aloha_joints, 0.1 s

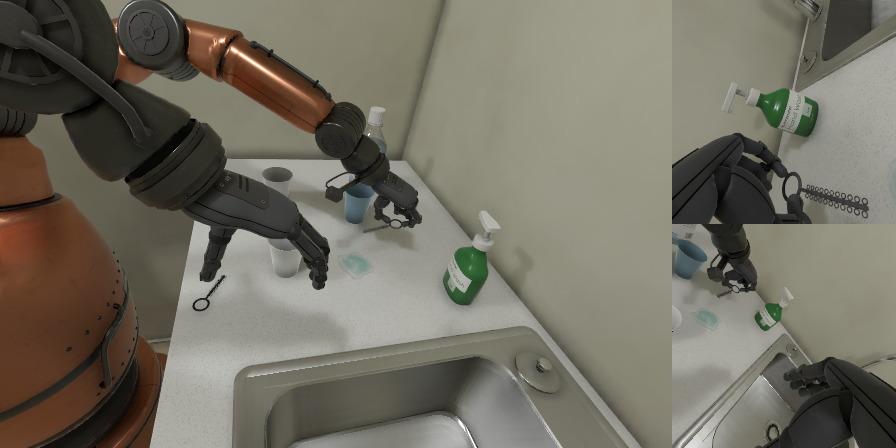R joints 1 3 1 118 -39 26 23, 461 -230 216, 0 0 -100, 100 0 0, 81, tips 13 -10 103, 18 89 104, 3 90 105, -11 90 102. L joints -12 66 6 54 -44 23 2, 724 -8 81, 24 14 -96, -83 55 -13, 12, tips 14 -21 91, 15 -55 92, 5 -37 54, -8 -35 48. Torso joints 140. Camera 456 -447 443, 25 75 -61, 97 -22 12
[-0.205, 1.150, 0.097, 0.942, -0.760, 0.395, 0.028, 0.15, 0.014, -0.021, 0.091, 0.015, -0.055, 0.092, 0.005, -0.037, 0.054, -0.008, -0.035, 0.048, 0.014, 0.047, 0.009, 2.060, -0.677, 0.447, 0.407, 1.00, 0.013, -0.010, 0.103, 0.018, 0.089, 0.104, 0.003, 0.090, 0.105, -0.011, 0.090, 0.102, 0.140]

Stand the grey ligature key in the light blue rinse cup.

[-0.295, 1.066, -0.083, 1.086, -0.837, 0.253, 0.166, 0.00, 0.014, -0.022, 0.089, 0.016, -0.049, 0.090, 0.005, -0.037, 0.054, -0.008, -0.035, 0.048, 0.014, 0.047, 0.009, 2.061, -0.678, 0.447, 0.407, 1.00, 0.013, -0.010, 0.103, 0.018, 0.089, 0.104, 0.003, 0.090, 0.105, -0.011, 0.090, 0.102, 0.140]
